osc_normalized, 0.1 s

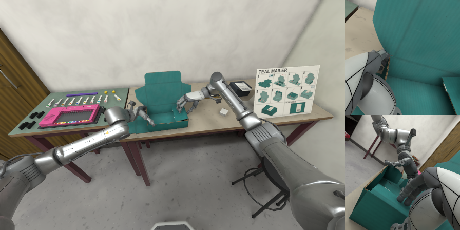R 694 -100 927, -5 40 -92, -12 91 40, 42, tips 14 23 134, 25 79 136, 7 82 136, -12 79 131. L 673 84 913, 10 -83 -56, -93 -27 24, 104, tips 6 40 114, 24 -142 111, 6 -143 112, -11 -143 108. Base. Camera 137 -3 1424, 73 -3 -69, -5 -100 0

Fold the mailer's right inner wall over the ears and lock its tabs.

[0.000, 0.000, 0.000, -0.016, -0.013, 0.001, 0.22, 0.000, 0.000, 0.000, 0.000, 0.000, 0.000, 0.000, 0.000, 0.000, 0.000, 0.000, 0.000, 0.000, 0.003, 0.000, 0.000, 0.000, 0.000, -1.00, 0.000, 0.000, 0.000, 0.000, 0.000, 0.000, 0.000, 0.000, 0.000, 0.000, 0.000, 0.000, 0.000, 0.000, 0.000]
